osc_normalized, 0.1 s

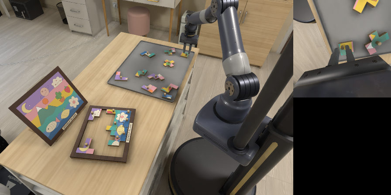R 534 -284 852, 0 1 -100, 90 44 0, 23. Base. Camera -101 755 1645, 48 -49 -72, -72 -70 0

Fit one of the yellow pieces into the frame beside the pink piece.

[0.002, -0.001, -0.032, 0.000, 0.000, 0.000, 0.58, 0.000, 0.000, 0.000]
